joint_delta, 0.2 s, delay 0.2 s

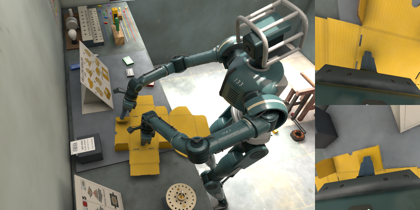R joints 63 15 -61 59 57 -64 41, 656 -63 51, 40 29 -87, 0 -95 -32, 0. L joints 82 24 -101 80 77 -70 59, 547 102 28, 17 0 -98, -1 -100 0, 0. Torso joints 429. Base. Camera 545 846 1148, -6 -67 -74, -100 7 2

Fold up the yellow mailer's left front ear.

R513460468458459487512500 L491496496492496509498500 B500500500
